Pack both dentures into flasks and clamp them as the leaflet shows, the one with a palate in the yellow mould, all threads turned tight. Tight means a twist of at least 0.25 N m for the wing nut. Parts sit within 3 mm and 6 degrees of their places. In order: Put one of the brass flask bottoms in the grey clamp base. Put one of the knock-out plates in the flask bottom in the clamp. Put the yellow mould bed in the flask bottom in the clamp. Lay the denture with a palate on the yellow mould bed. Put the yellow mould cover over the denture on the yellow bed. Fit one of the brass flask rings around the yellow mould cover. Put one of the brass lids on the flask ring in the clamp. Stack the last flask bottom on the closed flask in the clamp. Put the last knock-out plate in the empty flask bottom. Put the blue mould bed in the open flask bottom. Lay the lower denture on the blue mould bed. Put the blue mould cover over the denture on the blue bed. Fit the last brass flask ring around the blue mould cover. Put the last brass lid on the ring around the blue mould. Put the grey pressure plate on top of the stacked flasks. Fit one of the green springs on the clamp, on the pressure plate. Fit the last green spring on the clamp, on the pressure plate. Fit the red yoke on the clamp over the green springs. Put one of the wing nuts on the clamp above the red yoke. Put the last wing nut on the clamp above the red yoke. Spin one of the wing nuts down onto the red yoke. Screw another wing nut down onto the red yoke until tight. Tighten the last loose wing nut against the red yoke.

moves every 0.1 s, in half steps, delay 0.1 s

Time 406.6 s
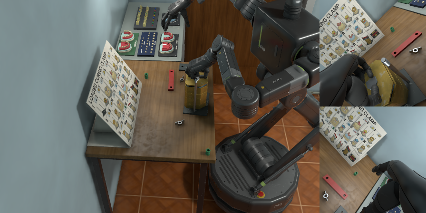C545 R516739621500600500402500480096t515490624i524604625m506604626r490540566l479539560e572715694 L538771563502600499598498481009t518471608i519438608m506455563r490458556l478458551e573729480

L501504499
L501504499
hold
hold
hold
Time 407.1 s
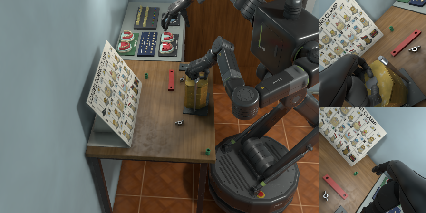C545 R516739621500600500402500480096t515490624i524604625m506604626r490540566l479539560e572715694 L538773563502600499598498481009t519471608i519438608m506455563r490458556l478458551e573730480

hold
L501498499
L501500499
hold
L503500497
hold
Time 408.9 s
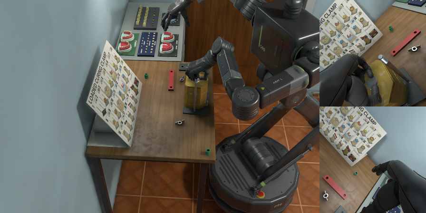C545 R516738621500600500402500480096t515490624i524604625m506604626r490540566l479539560e572715694 L538773563502600499598498480009t519470608i519438608m506455563r490458556l478458551e574730479

hold
hold
L501496499
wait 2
L501496499500496500500
L501498499500492500500t500483491i502516491r500499499
Lt500494497i501506497r500499500
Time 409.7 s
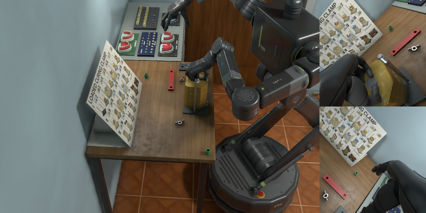C545 R516738621500600500402500480096t515490624i524604625m506604626r490540566l479539560e572715694 L538774563502600499598498482009t519470608i518438608m506455563r490458556l478458551e573731480

Lt501501500i501500500r500501500
Lt501502500i501499500r500501500
Lt500503500i500497500
Lt499504500i499495500m500501502r500500502l500501501
Lt499505500i499493500m500501505r500501504
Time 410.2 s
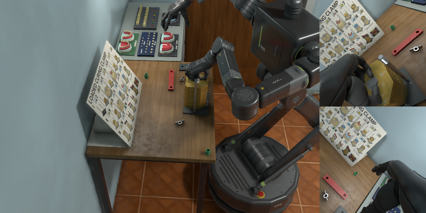C545 R516738621500600500402500480096t515490624i524604625m506604626r490540566l479539560e572715694 L538774563502600499599498484013t519473608i518436608m506455563r490458556l478458551e573731480

Lt499503499i499495499m500500506r500499505l501502505
Lt499501499m500500506r500501506l500501504
Lm500500506l500501503
L501494499m500501505r500502503l501502503
L501472499r500500502l501501503
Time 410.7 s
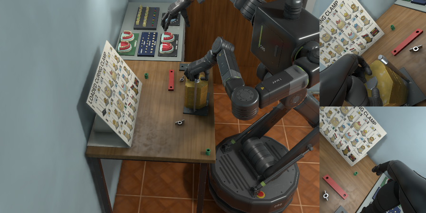C545 R516738621500600500402500480096t515490624i524604625m506604626r490540566l479539560e572715694 L538774563502600499599498484018t517476607i517430607m506456572r490460564l478460556e573731480

L501444499r500500502
L501416499
L501400499l500500501
L501402499l500500501e491440508
L503416497
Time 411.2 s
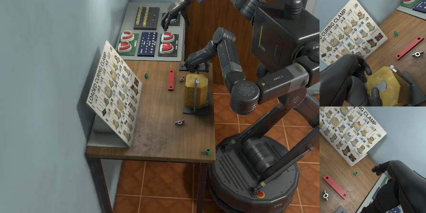C545 R516738621500600500402500480096t515490624i524604625m506604626r490540566l479539560e572715694 L538756563502600499599498484018t517476607i517430607m506456574r490460566l479461559e571720481

L503446497
hold
hold
hold
hold
hold
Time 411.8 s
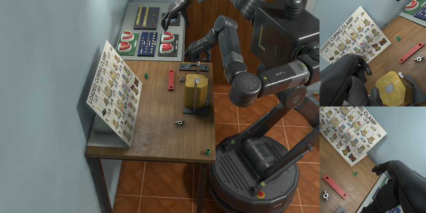C545 R516738621500600500402500480096t515490624i524604625m506604626r490540566l479539560e572715694 L538747563502600499599498484018t517476607i517430607m506456574r490460566l479461559e571716481

L500500500
hold
L500500497
hold
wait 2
B496501495
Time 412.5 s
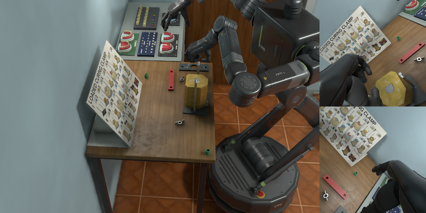C545 R516738621500600500402500480096t515490624i524604625m506604626r490540566l479539560e572715694 L538748563502600499599498484018t517476607i517430607m506456574r490460566l479461559e571716481

B485506481
B471512463
B459517448
B453519442
B455518445
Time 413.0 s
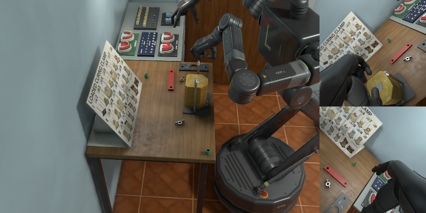C545 R537738634500600500400500491096t515490624i524604625m506604626r490540566l479539560e607716701 L552748573502600499596498472018t517476607i517430607m506456574r490460566l479461559e577716490

B464514456
B480508474
hold
hold
hold
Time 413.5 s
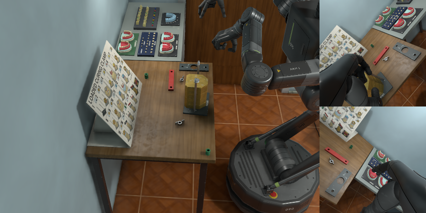C545 R559738643500600500400500502096t515490624i524604625m506604626r490540566l479539560e629715702 L567748581502600499592498462018t517476607i517430607m506456574r490460566l479461559e581716495

hold
hold
L510494496501500501500
L503498497
hold
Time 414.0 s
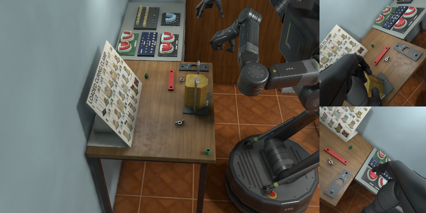C545 R559738643500600500400500502096t515490624i524604625m506604626r490540566l479539560e629715702 L567747581501600499592498462018t517476607i517430607m506456574r490460566l479461559e581716495

hold
hold
hold
R496516493500514500500t500506501i500496501m500496500 L502478479500496500500
R489536489500532500500t500512501i500490501m500490500 L499460456500492500500
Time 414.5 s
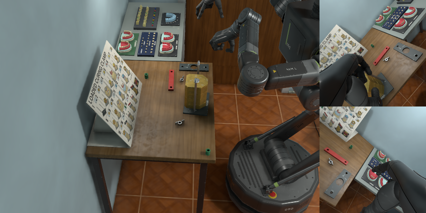C545 R559739643500600499400500503096t515490624i524603625m506604626r490540566l479539560e628715702 L566748581502600499592498462018t517476607i517430607m506456574r490460566l479461559e581716494

R483558483501546501500t500512500i500489500m500489500 L494466419501486501500e519466434
R480566480501554501500t500510500i500491499m500489500 L493490392501482501500e532470404
R478572477501558501500t500502499i500494499m500495499 L493502375500478500500e542484394
R476572478501560501500t500503500m500495500 L493504373500476500500
R476574481501562501500t500507500m500498500 L492504374500476500500
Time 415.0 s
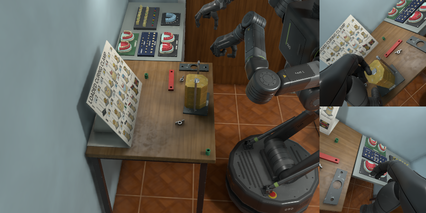C545 R554754639499600500410499544069t515504624i524589625m506590625r490540566l479539560e612709697 L565743558501600500597499476018t517476607i517430607m506456574r490460566l479461559e589711472

R478574483500560500500t500502500i500499500m500498500 L493506375500478500500
R479574481499560501500 L495504377499478501500
R479572481501560501500e412502438 L493504375499478501500
R479572481501562501500 L495502374499476501500
R478572480501560501500t500499500 L495504374500476500500e589504428
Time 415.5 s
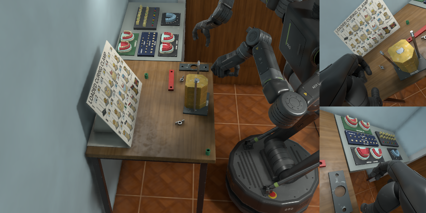C545 R548774635499600501444499583065t515507624i524587625m506587625r490540566l479539560e590709682 L562745527500600500600500496018t517476607i517430607m506456574r490460566l479461559e608716449

R478572480501560501500 L495504377500478500500
R479572481501560501500 L494502383500478500500
R480572483500558500500 L497502405499482501500
R482568484500554500500 L498500432499488501500
R486556489499538501500 L499500465500494500500
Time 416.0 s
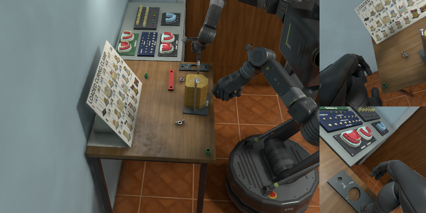C545 R542793630500600502493498600066t515506624i524587625m506587625r490540566l479539560e576720667 L561746499500600500599500514018t517476607i517430607m506456574r490460566l479461559e627717436

R492542494499522501500e486520477
R497522500499510501500
hold
hold
hold
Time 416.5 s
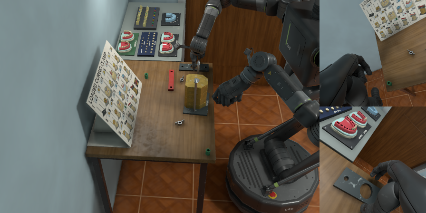C545 R540800629500600502508498600066t515506624i524587625m506587625r490540566l479539560e574723664 L561746496500600501599500515018t517476607i517430607m506456574r490460566l479461559e628717436

hold
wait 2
R503498503 L503496503
hold
L503496503
hold
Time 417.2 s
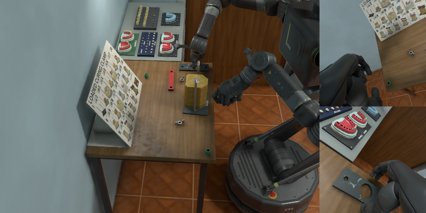C545 R540800629500600502508498600066t515506624i524587625m506587625r490540566l479539560e574723664 L561746497500600500599500515018t517476607i517430607m506456574r490460566l479461559e628717436

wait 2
R501520501501500499500
R501540501t500503500i500497500m500497500
R501536501t500508500i500491500m500492500
R500512500t500512500i500488500m500488500
Rt501512500i500488500m500488500
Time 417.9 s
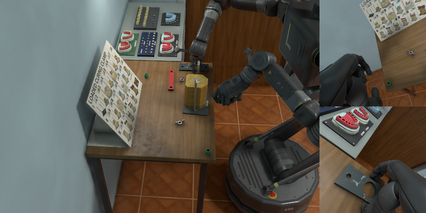C545 R540805629500600502508498600058t514509624i524582625m506582625r490540566l479539560e574725663 L561746497500600500599500515018t517476607i517430607m506456574r490460566l479461559e628717436

Rt501507500i500499500m499500500
Ri500499500m500500499l500500499
Rt501515498i499495499m500495498r500500497l500500497
Rt502524496i499489498m500489497
Rr500500497
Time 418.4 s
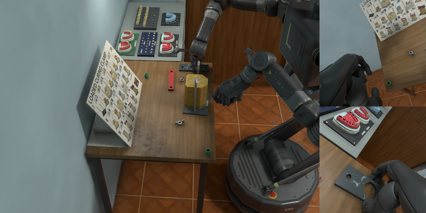C545 R540805629500600502508498600049t515514624i524578625m506578625r490540563l478540557e574725663 L561746497500600501599500515018t517476607i517430607m506456574r490460566l479461559e628717436

Rt502525495i499486498m500487497r500500497l501501498
Rl501501498
Rr500500497l501501498
R503502503t502526495r500501497l500500498
hold
R503500503r500501497l500500498
R503496503
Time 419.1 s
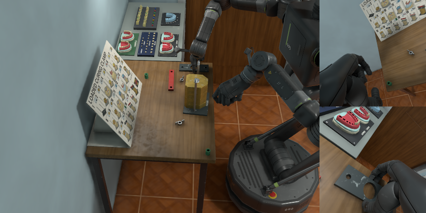C545 R540805629500600502508498600048t515513624i524577625m507577625r490541558l478540553e574725663 L561746497500600500599500515018t517476607i517430607m506456574r490460566l479461559e628717436

R501486501503498500500
R501470499501496501500r500501499l500501499
R500444486501484501500
R500420469500468500500e497456500
R499398450500452500500r499501499l500500499e494440494
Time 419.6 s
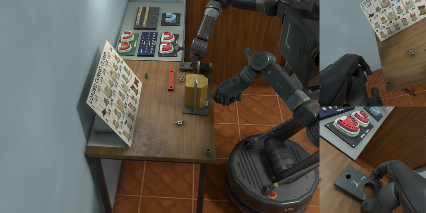C545 R540799628500600503501497600048t515513624i524577625m507577625r490542556l478542552e574721664 L561746497500600500599500515018t517476607i517430607m506456574r490460566l479461559e628717436

R499386439500438500500
R499382434500430500500e499424490
R498382432499428499500e503414489
R498380432499430499500e510414493
R501380432499430499500e514428497
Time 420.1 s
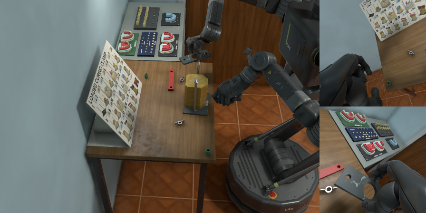C545 R539771612499600502447498585048t515513624i524577625m507577625r489543556l478541551e574702662 L561746497500600500599500515018t517476607i517430607m506456574r490460566l479461559e628717436

R499384431500428500500e516440499
R498392429500426500500e517448503
R500416428499424499500e513468502
R500450425499422499500e504494504
R498484415499438499500
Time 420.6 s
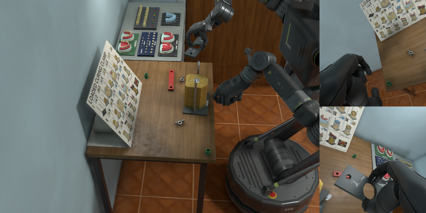C545 R539747594499600501407499537048t515513624i524577625m507577625r489543556l478541551e577692662 L561746497500600500599500515018t517476607i517430607m506456574r490460566l479461559e628717436

R496504395499468501500
R496508381499490501500
R497508383e459494386
R500510408
R501516441
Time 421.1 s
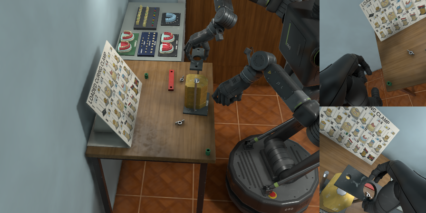C545 R537748567499600501401499516048t515513624i524577625m507577625r489543556l478541551e568692640 L560746496500600500599500515018t517476607i517430607m506456574r490460566l479461559e628717436

R500516472
hold
R501498501
hold
hold
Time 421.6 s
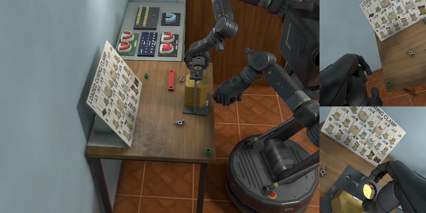C545 R537752561499600500401499516048t514513624i524577625m507577625r489543556l478541551e567693636 L561746497500600500599500515018t517476607i517430607m506456574r490460566l479461559e628717436

hold
R503496503
R504500504497502500500
R504502504
R503504503
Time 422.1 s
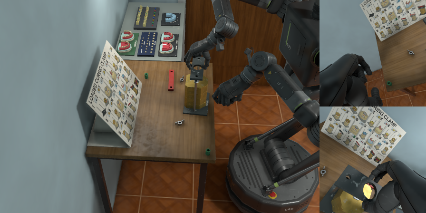C545 R538752561499600500401499517048t514513624i524577625m507577625r489543556l478541551e567694636 L561746496500600501599500515018t517476607i517430607m506456574r490460566l479461559e628717436

R501504501
R501506501
R503504503
R503506503
R501504501
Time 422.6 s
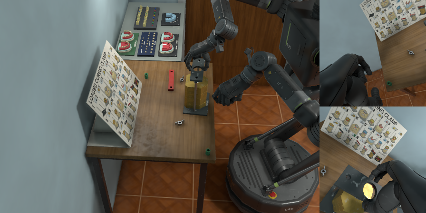C545 R538754561499600499401499517048t514513624i524577625m507577625r489543556l478541551e566695636 L561746497500600501599500515018t517476607i517430607m506456574r490460566l479461559e628717436

R501504501
hold
R503498503
hold
hold
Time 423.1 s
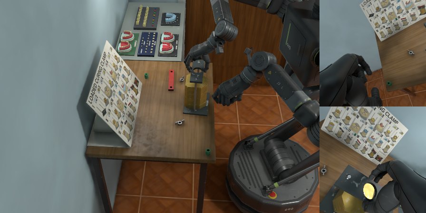C545 R538756561499600499401499517048t514513624i524577625m507577625r489543556l478541551e566696636 L561746497500600501599500515018t517476607i517430607m506456574r490460566l479461559e628717436

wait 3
R503494503
hold
hold
R503512503
R503530503
R503544503e494520494
R501544501e496518496
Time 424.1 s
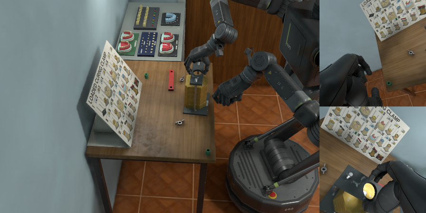C545 R538762562499600499401499517048t515514624i524577625m507577625r489543556l478541551e565699636 L561746496500600501599500515018t517476607i517430607m506456574r490460566l479461559e628717436

R503540500
R504532501
R503516503
R503504503
hold
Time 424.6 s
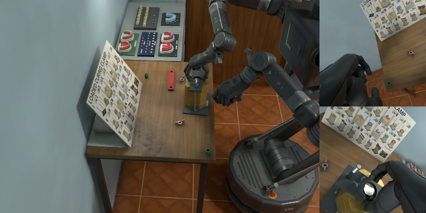C545 R538769562499600499401499517048t515514624i524577625m507577625r489543556l478541551e564702635 L561746496500600501599500515018t517476607i517430607m506456574r490460566l479461559e628717436

hold
Lt500500501i500499502m500500501
Lt500505508i499492511m499499512
Lt502518516i501479517m498487534
Lt499529515i504472514m499456547
Lt500529508i506477506m501443537
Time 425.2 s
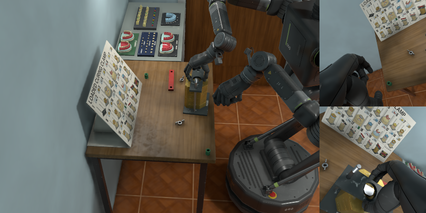C545 R538769562499600499401499517048t515514624i524577625m507577625r489543556l478541551e564702635 L561746496500600501599500515052t518493622i518408625m504443609r490460566l479461559e628717436

Lt498519501i506489500m502456516
Lt498508499i503495499m502475502
hold
hold
R501498501t501513498i499493499m499494499
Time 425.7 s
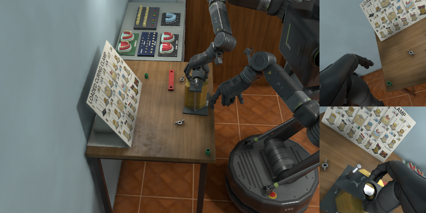C545 R538769562499600499401499517048t515513624i524577625m507577625r489543556l478541551e564702635 L561746496500600501599500515096t515512623i523396625m507394626r490460566l479461559e628717436

Rt500501500i500499500m500499500
Rt500499500i500501500m500501500
Rt500499500i500502500m500502500
R503498503t500499500i500502500m500502500
Rt500498500i500503500m500503500
Rt500495500i500506500m500506500r500500503l501499503
Rt500497500m500505500r500499503
Rr500498507l501498506
